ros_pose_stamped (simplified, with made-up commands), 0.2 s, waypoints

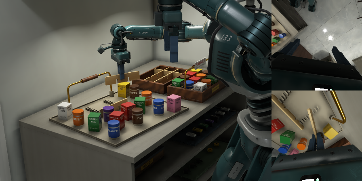R 458 -469 128, -3 0 -100, 34 -94 -1, 4. L 334 269 437, 0 0 -100, 0 100 0, 110. Base. Camera 505 1489 776, -5 -94 -35, -100 7 -3
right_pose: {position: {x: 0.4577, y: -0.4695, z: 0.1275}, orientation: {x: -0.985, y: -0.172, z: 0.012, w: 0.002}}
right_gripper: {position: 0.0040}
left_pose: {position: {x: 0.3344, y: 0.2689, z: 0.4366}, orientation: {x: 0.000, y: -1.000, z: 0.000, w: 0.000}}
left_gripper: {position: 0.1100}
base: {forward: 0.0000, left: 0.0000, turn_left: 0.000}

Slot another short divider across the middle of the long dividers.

right_pose: {position: {x: 0.4228, y: -0.5080, z: 0.1278}, orientation: {x: -0.996, y: -0.090, z: 0.018, w: 0.005}}
right_gripper: {position: 0.0000}
left_pose: {position: {x: 0.3343, y: 0.2689, z: 0.4366}, orientation: {x: 0.000, y: -1.000, z: 0.000, w: 0.000}}
